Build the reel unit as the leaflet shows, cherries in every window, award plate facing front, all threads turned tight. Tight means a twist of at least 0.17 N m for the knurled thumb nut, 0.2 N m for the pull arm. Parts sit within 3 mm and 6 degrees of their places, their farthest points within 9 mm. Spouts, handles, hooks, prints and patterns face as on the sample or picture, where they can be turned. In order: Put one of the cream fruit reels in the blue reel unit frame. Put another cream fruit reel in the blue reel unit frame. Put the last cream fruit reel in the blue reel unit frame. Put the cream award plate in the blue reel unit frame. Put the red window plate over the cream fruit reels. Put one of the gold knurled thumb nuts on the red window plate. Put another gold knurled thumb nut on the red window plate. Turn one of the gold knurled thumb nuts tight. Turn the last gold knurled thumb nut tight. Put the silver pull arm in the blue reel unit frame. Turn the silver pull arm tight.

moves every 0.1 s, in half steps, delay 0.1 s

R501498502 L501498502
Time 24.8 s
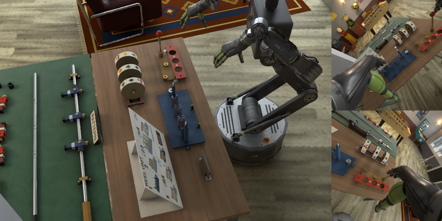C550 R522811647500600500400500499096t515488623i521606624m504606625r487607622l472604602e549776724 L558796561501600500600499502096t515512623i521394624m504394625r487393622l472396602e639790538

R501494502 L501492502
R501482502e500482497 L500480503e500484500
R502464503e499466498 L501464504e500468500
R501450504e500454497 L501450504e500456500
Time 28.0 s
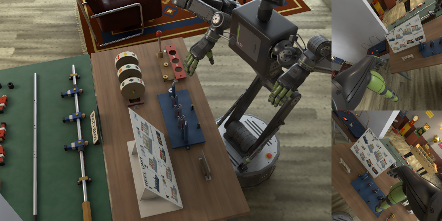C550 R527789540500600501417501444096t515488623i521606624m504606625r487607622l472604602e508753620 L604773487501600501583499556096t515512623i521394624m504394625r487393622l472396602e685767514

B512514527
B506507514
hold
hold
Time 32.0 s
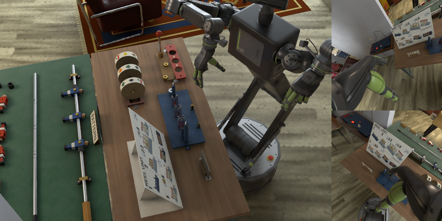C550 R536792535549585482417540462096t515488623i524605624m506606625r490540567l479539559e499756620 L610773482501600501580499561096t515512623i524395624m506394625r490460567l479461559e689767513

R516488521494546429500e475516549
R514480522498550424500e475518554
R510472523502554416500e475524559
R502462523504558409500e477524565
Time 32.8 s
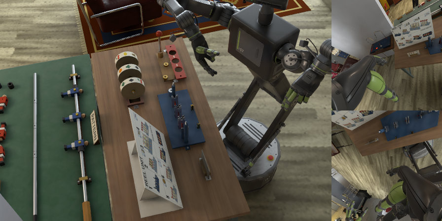C550 R536774541563498422514599509096t515488623i524605624m506606625r490540567l479539559e490766648 L610773483501600501580499561096t515512623i524395624m506394625r490460567l479461559e689767513

R437442530527564377500e496538581
R423446533530560370500e500540583
R407456540529556363500e508540587
R394464545527552360500
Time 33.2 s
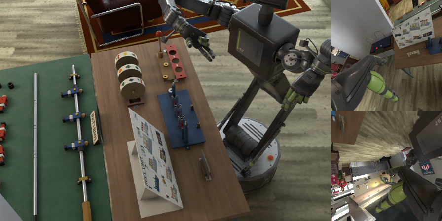C550 R518763546507483402591542499096t515488623i524605624m506606625r490540567l479539559e490774666 L610773483501600501580499561096t515512623i524395624m506394625r490460567l479461559e690767513

R385474550522548360500
R375484550516546365500
R366496548507546377500e523532563
R359512549500550394500e523528553
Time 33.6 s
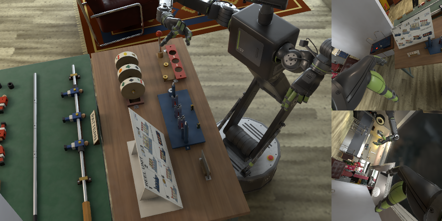C550 R490760557467510406580450466096t515488623i524605624m506606625r490540567l479539559e494782682 L610772483501600501580499561096t515512623i524395624m506394625r490460567l479461559e689767513

R355526547499554413500e518522537
R355544547507556432500
R362560546515556451500
R373572548526554465500e501516504
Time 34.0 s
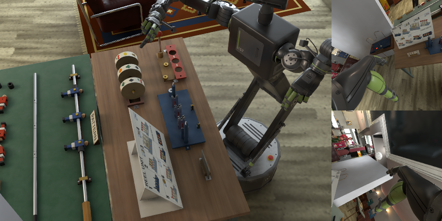C550 R458771567444538426524423441096t515488623i524605624m506606625r490540567l479539559e497786688 L610772483501600501580499561096t515512623i524395624m506394625r490460567l479461559e689767513

R393582548539546475500e496508495
R418590547547532482500e495508494
R444586542550520487500e494506492
R463580538549508488500e492502486
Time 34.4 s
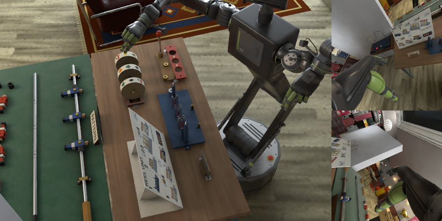C550 R439791578437566459495444417096t515488623i524605624m506606625r490540567l479539559e497788687 L610772483501600501580499561096t515512623i524395624m506394625r490460567l479461559e689767513

R481570534546500488500e492500486
R494564532543494487500e492502486
R504556529539488488500e492500486
R511550524534482489500e494506492
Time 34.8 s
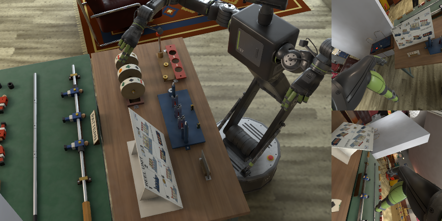C550 R436805585444580479494470405096t515488623i524605624m506606625r490540567l479539559e495788685 L610772483501600501579499561096t515512623i524395624m506394625r490460567l479461559e689767513

R516542521530480490500
R519536518524480489500
R520530517520480490500
R519522516516480491500
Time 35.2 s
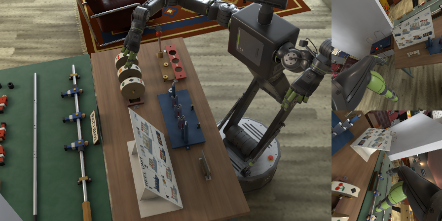C550 R441815590454588489508492401096t515488623i524605624m506606625r490540567l479539559e494789683 L610773483501600501580499561096t515512623i524395624m506394625r490460567l479461559e690767513

R517516512514482492500
R517512510510484493500
R515508506506488495500
R509504506505492496500
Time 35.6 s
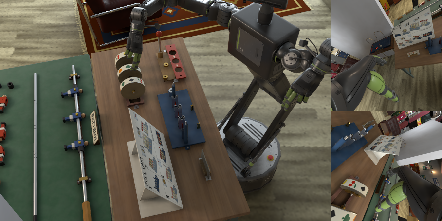C550 R444818592459591491520499402096t515488623i524605624m506606625r490540567l479539559e494789682 L610772483501600501580499561096t515512623i524395624m506394625r490460567l479461559e690767513

R505502504503496498500
hold
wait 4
R501496502
hold
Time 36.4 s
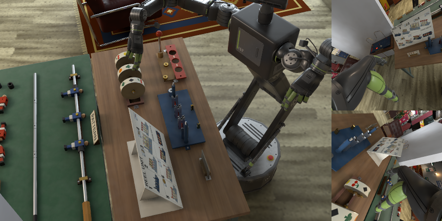C550 R445819593460591491522500402096t515488623i524605624m506606625r490540567l479539559e493789682 L610772483501600501580499561096t515512623i524395624m506394625r490460567l479461559e690767513

hold
Rt500501500i500499500m500499500
R502510503t500512501i500485501m500488500
R502526503
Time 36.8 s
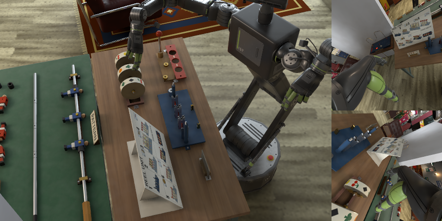C550 R445819593460591491522500402096t515491624i524601625m506603625r490540567l479539559e494789682 L610772483501600501580499561096t515512623i524395624m506394625r490460567l479461559e690767513

R501542502t500514501i500487500m500488500
R501552502t500511500i500489500m500488500
R501562502t500512500i500495500m500488500
R501566502t500506500i500495500m500495500
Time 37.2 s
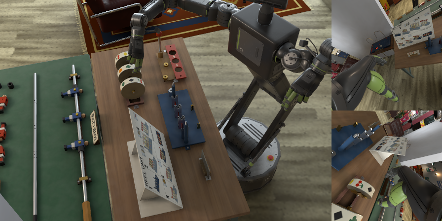C550 R445831593460591491522500402063t515507624i524584625m506586625r490540567l479539559e494793683 L610772483501600501580499561096t515512623i524395624m506394625r490460567l479461559e690767513

R501560502t500504500i500497500m500496500
R501550502t500510499i499494499m500495499r500500498l500500499
R503536500t500502500i500499500m500497500r500500499l500501500
R503522500t501512499i500494500m500494499r500501498l500500499
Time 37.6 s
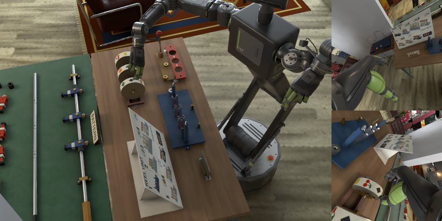C550 R445842593460591491522500402050t515516624i523580625m506581625r490540566l479539559e494796684 L610772483501600501580499561096t515512623i524395624m506394625r490460567l479461559e690767513

R501510502t500496500i500502500m500501500r500501500l500500501
Ri500502500
Rr500500501
hold
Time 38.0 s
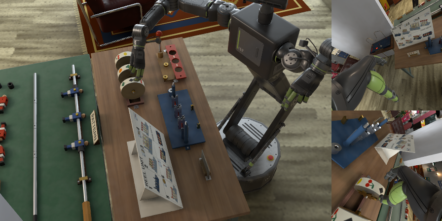C550 R445844593460591491522500402054t515513624i524582625m506581625r490541566l478539560e494796684 L610772483501600501580499561096t515512623i524395624m506394625r490460567l479461559e690767513

R501500502t500500501i500499500m500499500
R501516504t500501500
R503532508498502501500t500501500
R503542508
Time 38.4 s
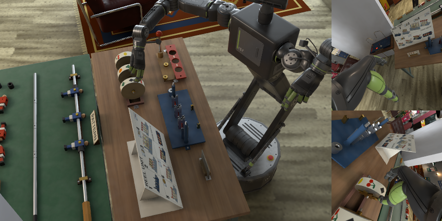C550 R445847593460591491521500402053t515513624i524581625m506581625r490540566l478539560e495797685 L610772483501600501580499561096t515512623i524395624m506394625r490460567l479461559e690767513

R501540504
R500536503e498502497
R500530500
R500516500
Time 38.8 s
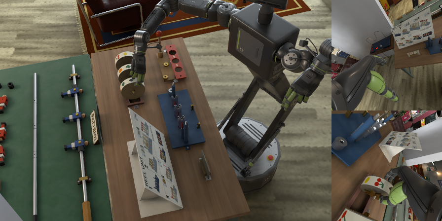C550 R445855594460591491521500402053t515513624i524581625m506581625r490540566l478539560e495799684 L610773483501600501580499561096t515512623i524395624m506394625r490460567l479461559e689767513

hold
hold
hold
Rt500512500i500488500m500489500
hold
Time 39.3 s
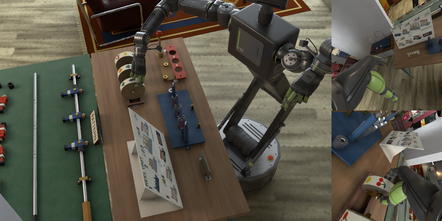C550 R445856594460591491521500402048t515515624i524578625m506578625r490540566l478539560e495799684 L610772483501600501580499561096t515512623i524395624m506394625r490460567l479461559e689767513

Rt500511500i500488500m500489500
Rt500510500i500502500m500502500
Rt501513497i499494499m500495498r500500499l500500499
Rt502525492i498487497m500488496r500500497l501500497
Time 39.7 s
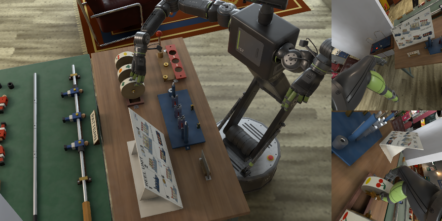C550 R445856594460591491521500402034t515524625i524573626m506574625r490540566l478539560e495799684 L610772483501600501580499561096t515512623i524395624m506394625r490460567l479461559e689767513

Rt502525491i498482495m500483494
Rt502528490i498481495m499482494r500500497l501501497
R503498500i499483495m499484495r500500497l501501497
Rt503530490i499485496m499486495
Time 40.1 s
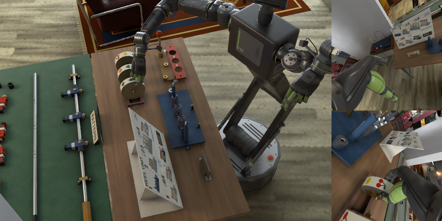C550 R445856594460591491521500402032t515522624i523569625m506570625r490540563l479540556e495799684 L610772483501600501580499561096t515512623i524395624m506394625r490460567l479461559e689767513

Rt503531490m500487496r500500497l500500498
R501488502
R501470502r500501497l500500498
R502446499500500497500t503533489i498484496m499485495l500501498
